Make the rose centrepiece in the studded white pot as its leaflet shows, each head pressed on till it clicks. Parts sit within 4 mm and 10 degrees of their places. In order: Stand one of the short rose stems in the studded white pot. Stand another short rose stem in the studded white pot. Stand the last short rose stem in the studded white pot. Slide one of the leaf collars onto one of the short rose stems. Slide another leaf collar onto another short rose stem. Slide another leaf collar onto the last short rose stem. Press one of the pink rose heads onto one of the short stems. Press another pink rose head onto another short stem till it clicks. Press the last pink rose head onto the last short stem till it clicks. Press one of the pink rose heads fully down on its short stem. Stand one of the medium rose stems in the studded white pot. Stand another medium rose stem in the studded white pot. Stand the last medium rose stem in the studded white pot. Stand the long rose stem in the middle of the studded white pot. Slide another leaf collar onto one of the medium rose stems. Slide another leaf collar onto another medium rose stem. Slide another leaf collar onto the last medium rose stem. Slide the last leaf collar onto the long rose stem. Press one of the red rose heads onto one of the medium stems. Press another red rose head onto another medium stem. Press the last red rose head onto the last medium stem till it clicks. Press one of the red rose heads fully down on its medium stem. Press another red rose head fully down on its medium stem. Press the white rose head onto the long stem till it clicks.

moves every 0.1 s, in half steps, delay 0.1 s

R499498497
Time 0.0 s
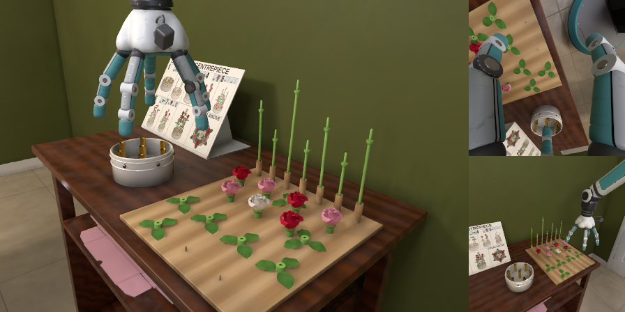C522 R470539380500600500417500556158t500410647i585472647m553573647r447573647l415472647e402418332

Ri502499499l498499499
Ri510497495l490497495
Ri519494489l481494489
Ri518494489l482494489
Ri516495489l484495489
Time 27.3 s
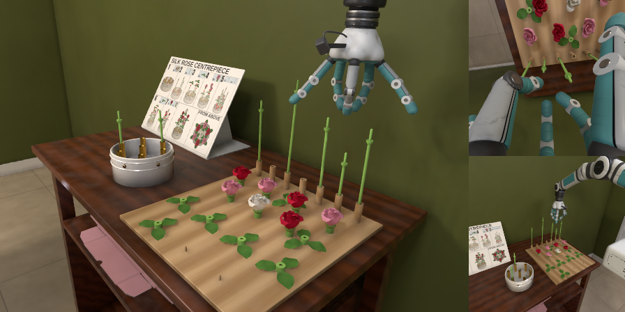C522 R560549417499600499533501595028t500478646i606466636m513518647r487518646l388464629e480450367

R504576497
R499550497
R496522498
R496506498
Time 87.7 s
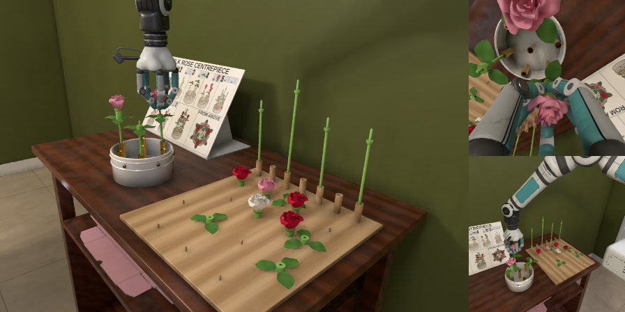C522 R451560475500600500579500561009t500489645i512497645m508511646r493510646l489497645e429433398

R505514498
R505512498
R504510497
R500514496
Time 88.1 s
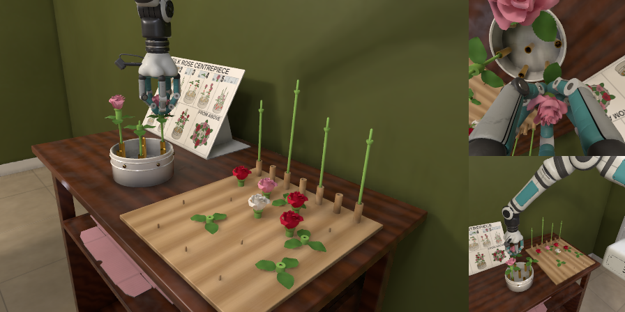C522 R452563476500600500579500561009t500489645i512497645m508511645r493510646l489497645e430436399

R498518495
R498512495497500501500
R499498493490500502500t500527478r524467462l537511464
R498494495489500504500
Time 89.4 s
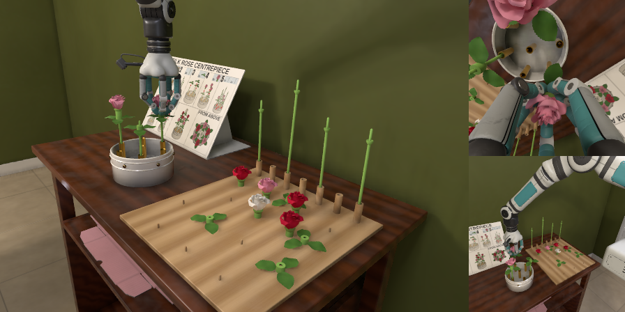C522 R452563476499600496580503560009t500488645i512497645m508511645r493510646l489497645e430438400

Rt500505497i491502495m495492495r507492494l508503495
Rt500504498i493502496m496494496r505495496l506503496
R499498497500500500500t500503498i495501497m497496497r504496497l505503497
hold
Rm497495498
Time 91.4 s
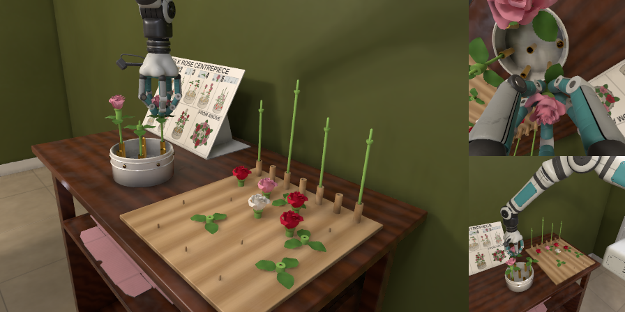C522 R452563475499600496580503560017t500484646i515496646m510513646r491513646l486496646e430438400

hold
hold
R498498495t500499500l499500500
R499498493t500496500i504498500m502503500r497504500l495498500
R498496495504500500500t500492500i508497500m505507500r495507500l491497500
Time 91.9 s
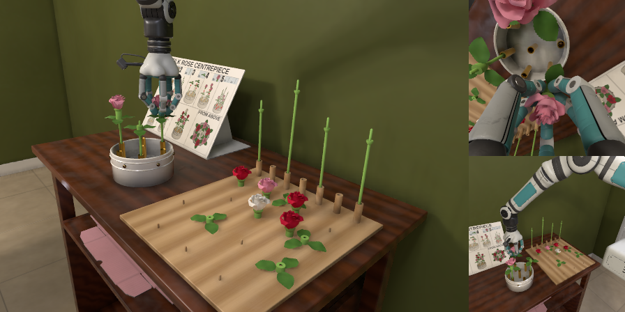C522 R452563475499600495580504560017t500483646i515496646m510513646r491513646l486496646e430438400

R500496496507500499500t500489501i511496501m507510501r493510501l488496501
Rt500488501i512496501m508511501r492511500l487496501
R499494497503500499500t500488501i512496501m508511501r492510500l487496501
R500494500503500499500t500488500i512496500m507510500r493510500l488496500
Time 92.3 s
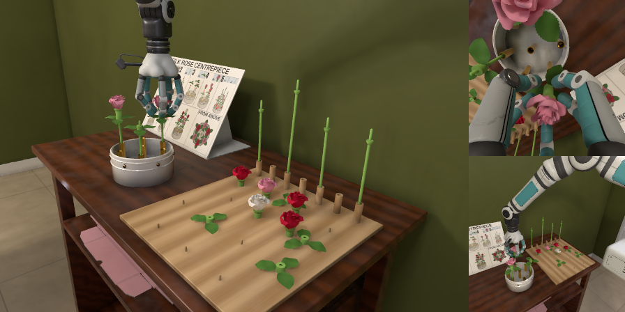C522 R452563475499600498580502560039t500472647i525492646m516522646r484522647l475492646e430436399

R499492497t500491500i510497500m506508500r494508500l490497500
R500488496
R499480497
R499470497
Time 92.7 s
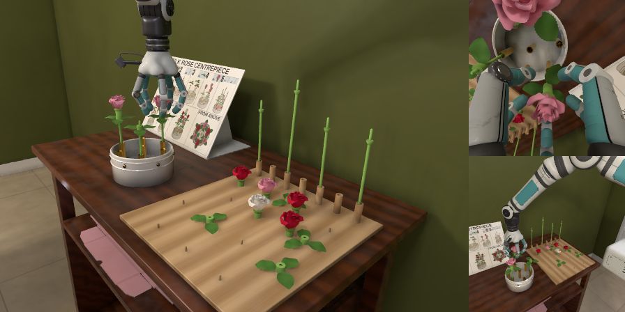C522 R452561475500600499580501560064t500460647i537488646m524532647r477532646l462488646e430435399

R499462497
R501458498
R501458498
R500464496
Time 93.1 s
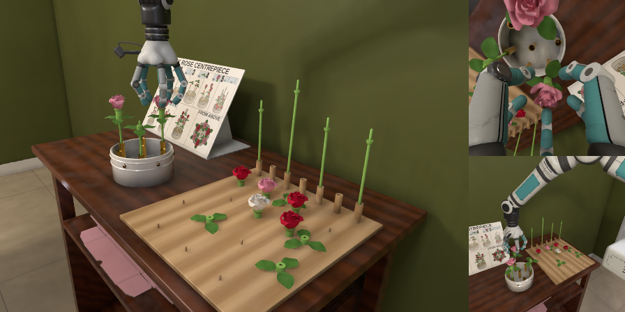C522 R452554475500600499580501560066t500459647i539488647m524533647r476533646l461488647e429430397

R500474496
R499486497
R499494497
hold
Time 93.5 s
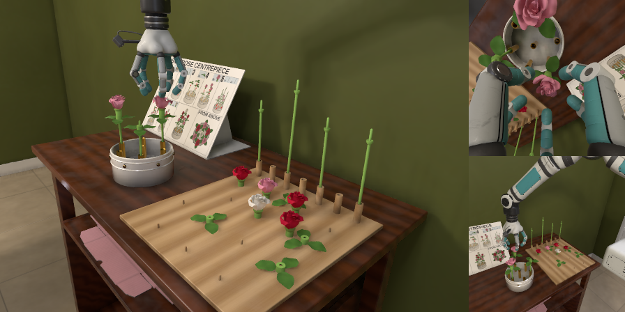C522 R452549475500600499580501560066t500459647i539488647m524533647r476533646l461488647e429427395

hold
R504514497503500499500
R506530496
R506542496502500501500
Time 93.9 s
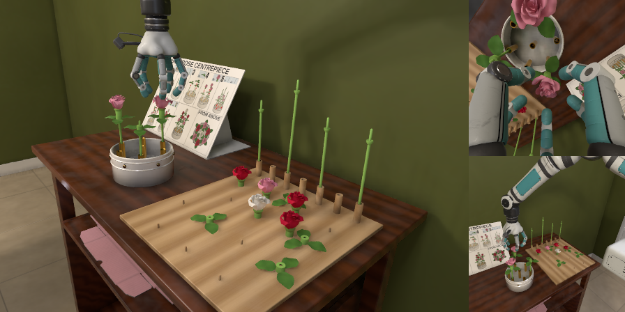C522 R453552475500600500580500560066t500459647i539488647m524533647r476533646l461488647e429429396

R504544497
R499542497
R499532497
R499518497
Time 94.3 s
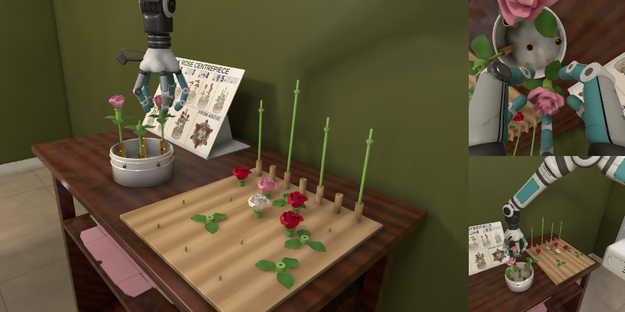C522 R453561475499600500580501560066t500459647i539488647m524533647r476533646l461488647e430434398

hold
hold
hold
Rt500504500i497501500m498497500r502498500l503501500
Rt500507500i493502500m496494500r504495500l507502500
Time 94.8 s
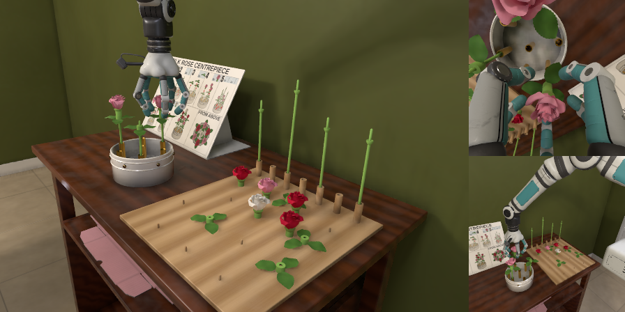C522 R453562475500600500580500560066t500460647i539488647m524533647r476533646l461488647e430435399

Rt500510500i490503500m494492500r506492500l509503500
Rt500511500i489503500m493491500r507491500l511503500
Rt500511500i489503500m493491500r507490500l511503500
Rt500511500i489504500m493490500r507490500l511504500
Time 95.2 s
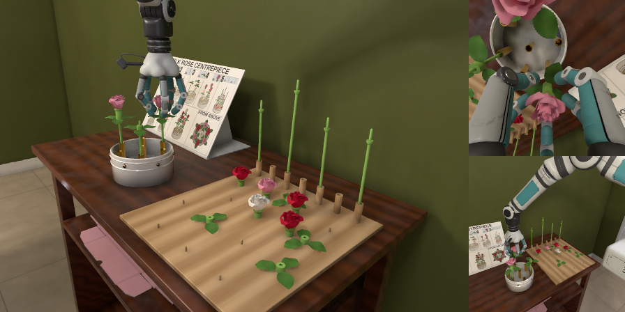C522 R453562475500600500580500560044t500472647i528491647m518525647r482525647l471491647e430435399

Rt500511500i489504500m493490500r507490500l511504500
Rt500511500i488504500m493490500r507490500l512504500
Rt500506499i494502499m496495499r503495499l506502499
Rt500505499i494502499m496495499r503495499l506502499
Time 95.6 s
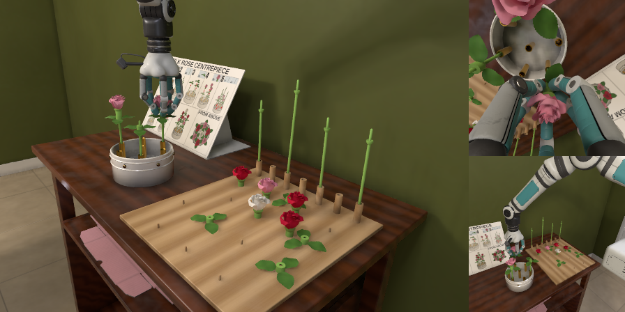C522 R453562475500600500580500560017t500485647i516495647m510514648r490514647l484495647e430435399

Ri496501498m497496498r502497498l503501498
Rt500505497i492502496m495492495r505494496l507502496
Rt500508495i488504493m492489492r508490493l510503494
Rt500508495i488504493m492489492r508490493l510503494
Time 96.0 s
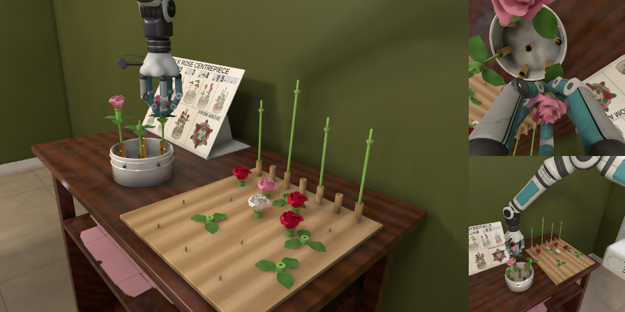C522 R453562475500600500580500560012t500487646i513495646m509512647r491511646l488496645e430435399

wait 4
R497496496
R492494498498500499500
R494496499494500499500
R496496498490500502500
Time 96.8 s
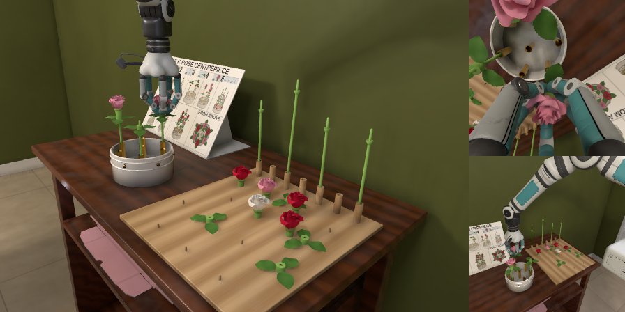C522 R452562475500600500580500560012t500488645i513496646m509512646r491511646l488496645e430435399

R500498496492500503500
hold
Rt500506497i489504493r508492494
hold
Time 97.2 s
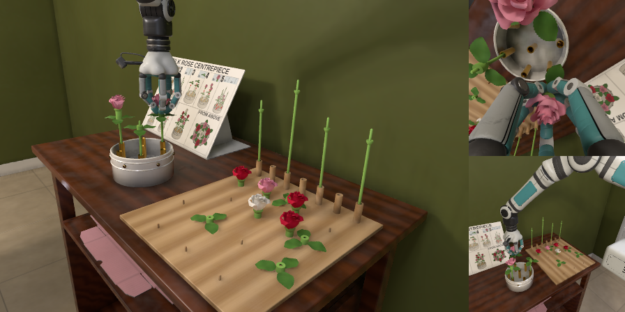C522 R452562475499600496580503560012t500488645i513496646m509512646r491511646l488496645e430437400

Rt500505498i491504495m493491494r507493495l507503496
R498500495497496501500t500504499i493503497m495493496r506495497l505502498
R496504494497494501500t500502499i495502498m496494497r505497498l503501499
R498504495499496502500t500502499i496502498m497495497r504498498l502500499
Rt500502499i497501498m497496497r503498498l501500499
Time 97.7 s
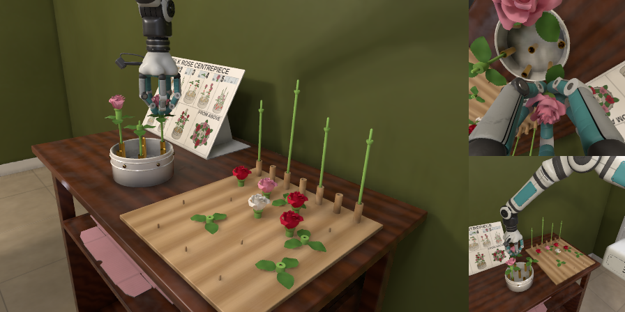C522 R452563475500600495578503562014t500487646i513496646m509513647r491512646l488497646e430438400

R500498496t500502499i498501498m498496498
Ri498501499r502498499l501500500
Rt500501499i498500499m498497499r502499499l501500500
Rt500501500i499500500m499499500r501500500l501500500
Rt500500499i499500500m500500499r500501500l500500499
Rt500499500i501500500l499500500
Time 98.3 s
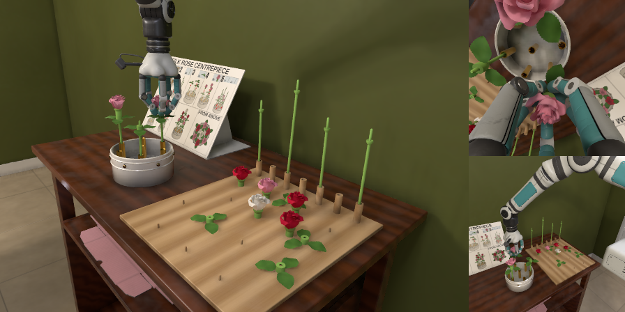C522 R452563475499600495578504563016t500485647i514496647m510514647r491513646l487496646e430438400

Rm501501500r499501500
Rt500499500i502500500m501501500l498499500
Rt500498500i502499500m501502500r499501500l498499500
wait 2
Rt500499500m500499500l499500500
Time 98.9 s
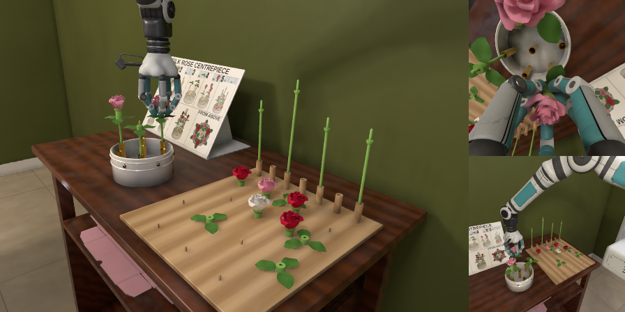C522 R452563475499600495578504563021t500483647i516495647m511516646r490515647l485495646e430438400

Rl499499501
hold
Rl499499501
Rt500498500i502499500m501501500r499501500l498499500
R499496497t500495500i505498500m503504500r497504500l494498500
Rt500492500i509497500m505507500r495507500l491498500
R499496497503500499500t500490500i511496500m506509500r493509500l489497500
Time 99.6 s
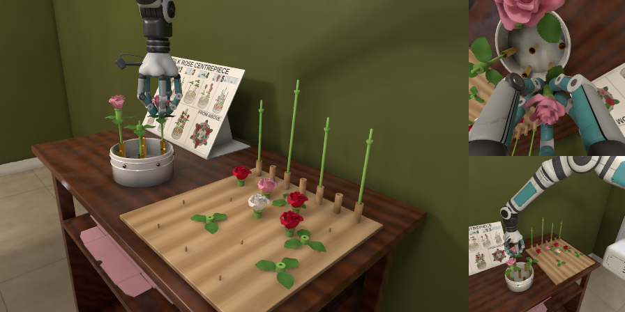C522 R452563475499600495578504563029t500477647i521493646m513518646r487518646l479493646e430438400

R500496496507500499500t500489500i511496500m507509500r493509500l489497500
R502494496507500499500t500489500i511496500m507510500r493509500l489496500
R502494496505500498500t500489500i511496500m507510500r493510500l489496500
R501494498t500492500i509497500l492497500
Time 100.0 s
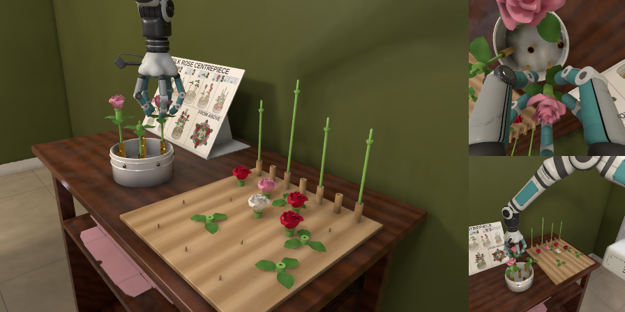C522 R452562475500600499578501563052t500465647i532489646m520527646r480527646l468490646e430436399

R499494497
R499488497
R499480497
R499468497l499500500
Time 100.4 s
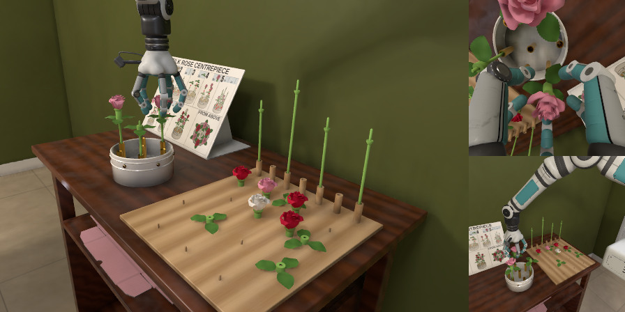C522 R452561475500600499578500563066t500459647i539487646m524533646r476533646l462487646e430434398

R499460497
R500458496
R501458498
R501466498
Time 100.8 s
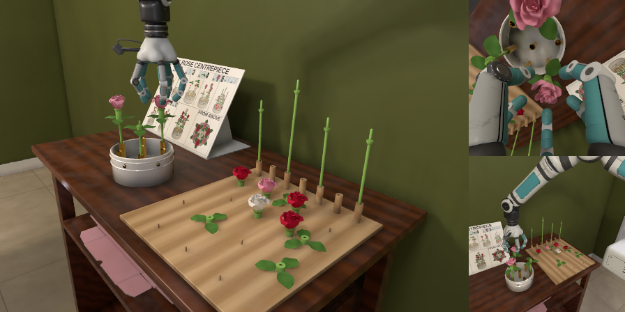C522 R452553475500600499578500563066t500459647i539487646m524533646r476533646l461487646e429430396

R499474497
R500486496
hold
hold
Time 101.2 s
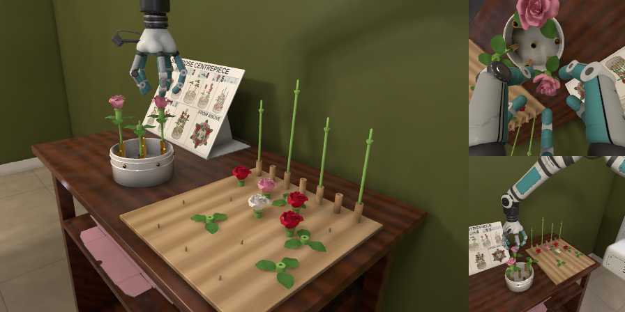C522 R452548475500600499578500563066t500459647i539487646m524533646r476533646l461487646e429427395

hold
R501514498502500501500
R505530498
R505542498
R502546496
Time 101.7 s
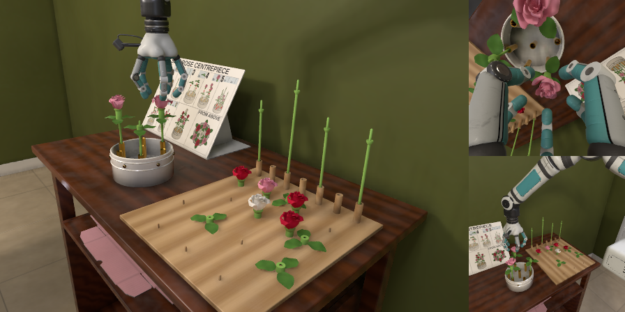C522 R452552475500600500578500563066t500459647i539487646m524533646r476533646l461487646e429429396

R499542497
R499534497
R498518495
hold
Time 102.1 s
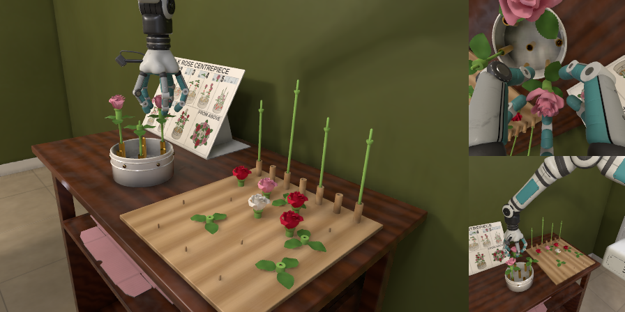C522 R452562475500600500578501563066t500459647i539487646m524533646r476533646l461487646e430435399

R499498497
hold
Rt500502500i499501500m500499500r500499500l501500500
Rt500506500i496502500m498496500r503496500l505501500
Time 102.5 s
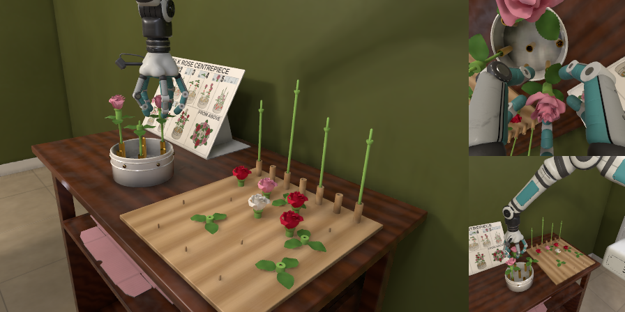C522 R452562475500600500578500563066t500459647i539487646m524533646r476533646l461487646e430435399

Rt500509500i492503500m495494500r505493500l508502500
Rt500510500i490503500m494492500r506491500l510503500
Rt500511500i489503500m493491500r507491500l511504500
Rt500511500i489503500m493491500r507491500l511504500
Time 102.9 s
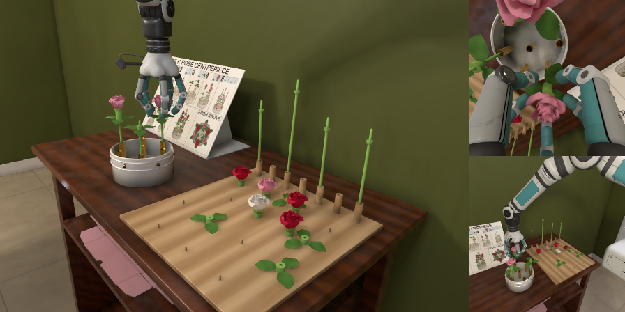C522 R452562475500600500578500563048t500469647i531490647m519526646r481526647l469490647e430435399

Rt500511500i489504500m493491500r507490500l511504500
Rt500511500i489504500m493491500r507490500l511504500
Rt500507500i488504500m493490500r507490500l512504500
Rt500506500i494502500m497495500r503495500l506502500
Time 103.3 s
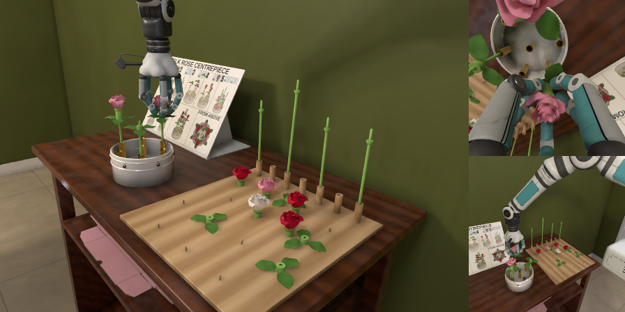C522 R452562475500600500578500563021t500483647i519494647m511516647r489515647l482494647e430435399

Rt500504499i494502499m497495499r503496499l506502499
Rt500504498i496501497m497497497r503496497l504501497
Rt500506496i492502495m494492495r506492494l507502495
Rt500509495i488504493m492489492r509488492l511503493
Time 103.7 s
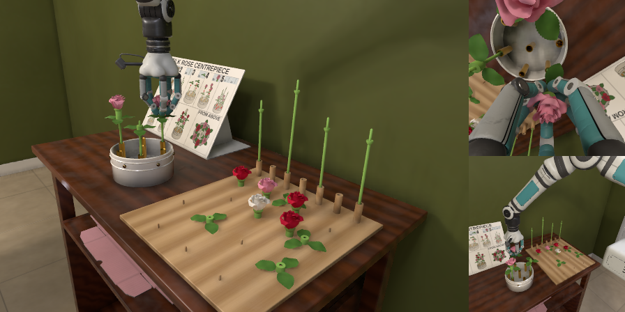C522 R452562475500600500578500563013t500487646i514495646m509513647r491511647l488496646e430435399

Rt500507496r508490493l510503494
hold
hold
hold
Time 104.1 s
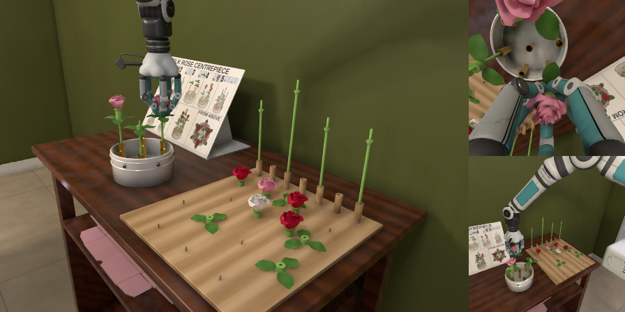C522 R452562475500600500578500563012t500488646i513495646m509512646r492511646l489496645e430435399

R499496497
R496494498
R496494498495500502500
R499496497490500502500
R499498497491500500500r508491493l508504495
hold
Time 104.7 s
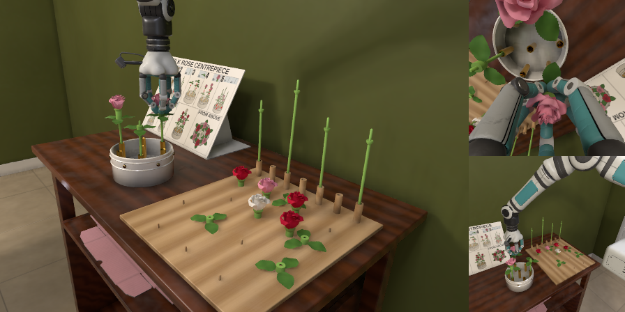C522 R452562475499600497578502563012t500487646i513496646m509512646r492511646l489496645e430437399

hold
R500498496499500502500
hold
R500498496t500505497i491504494m493492494r508492494l507503496
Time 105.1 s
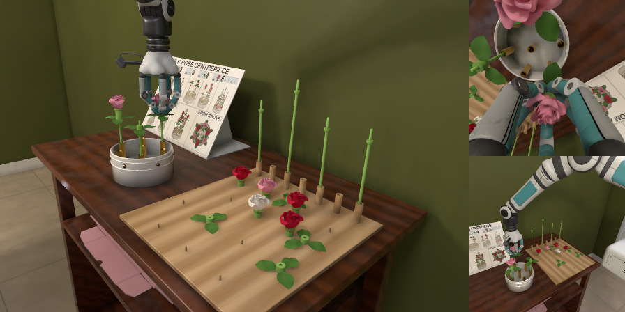C522 R452562476500600496578503563012t500487646i513496646m509512646r492511646l489496645e430437400

R498498495499506502500t500503498i494503496m495494496r506494496l504502498
R499498493499514502500t500502499i495502497m496495497r505496497l502501499
R498500495499516502500t500502500i497501499m497496498r504497498l501501500
R499504497500514500500t500501500i497501499m497497498
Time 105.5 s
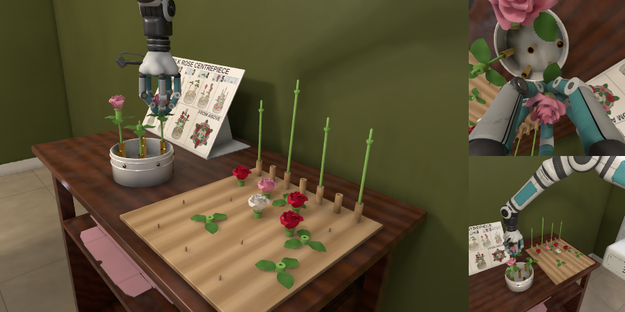C522 R452562475499600496581503558013t500487646i513496646m509513646r492511646l488496646e430437399

R499502497498508499500i498501499r503498498l500501500
Ri498501499m498498499l500500499
Ri499501499r503498499
R500498496t500501499
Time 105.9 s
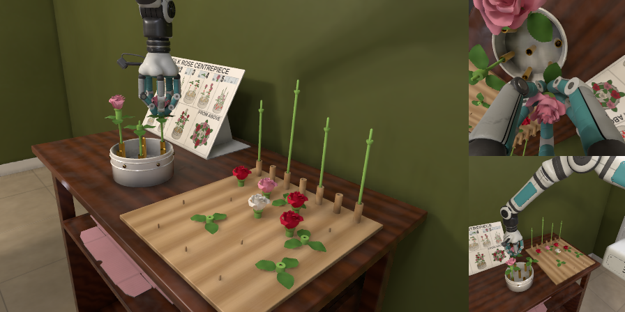C522 R452563475499600495585503553014t500486647i514496646m509513646r491512646l487496646e430438400

Rr502498499
Ri499500500m499498499l500500501
Rt500501500m499499500r501499500l500500501
Ri499500500m499500500r500501500l500500499
Rt500499500i501500500m500501500l500500499
Rr500501500l499500500
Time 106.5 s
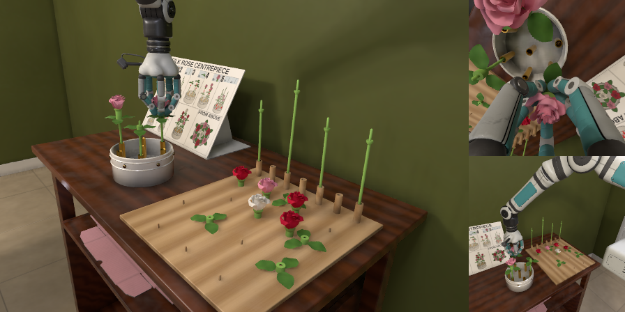C522 R452563475499600495585504553016t500485647i515496647m509514647r491513647l487496646e430438400

Ri502500500m501501500r499501500l498499500
Rt500499500m501501500r499501500
Rt500498500m501502500r499501500
Rm501501500l499500500
Ri500499500m501500500r499501500
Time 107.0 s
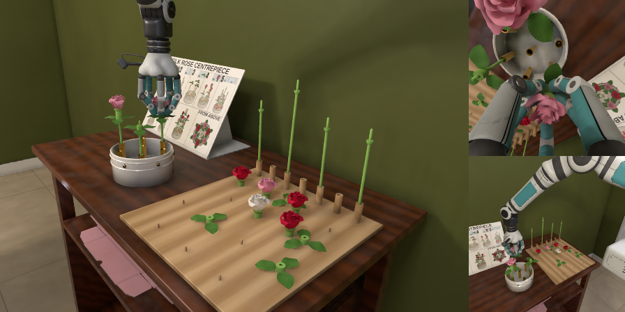C522 R452563475499600495585504553021t500482647i516495647m511516647r490514647l485495646e430438400

Rm500499500l498500501
Ri501499500
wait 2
Rt500497500i503499500m502502500r498502500l497498500
R499496497502502501500t500494500i506498500m504505500r496505500l493497500
R499494497504502500500t500491500i509497500m506508500r495508500l490497500
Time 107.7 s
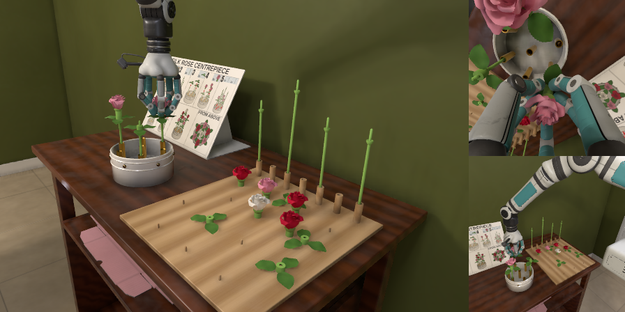C522 R452563475499600495585504553022t500481647i518494647m511515647r489515647l483495646e430438400

R502494496507500499500t500489500i511497500m507509500r494509500l489497501
R501494498507500499500t500489499i511496500m507509500r493510499l489496500
R499496497505500498500t500489500i511496500m507509500r493510500l489496500
R499496497t500490500i510496500m506509500r493509500l490496500
